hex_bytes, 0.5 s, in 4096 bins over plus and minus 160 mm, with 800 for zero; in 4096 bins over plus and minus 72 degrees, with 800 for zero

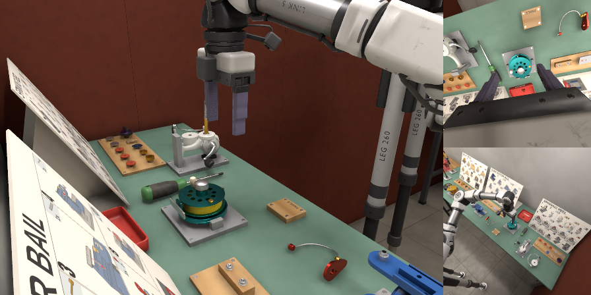R 2 190 582, -1 100 0, 51 1 -86, 80. Base. Camera 377, -1 38 92, 100 2 0

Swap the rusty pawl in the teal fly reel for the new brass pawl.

8587FE7AF7FD80580145C800800800
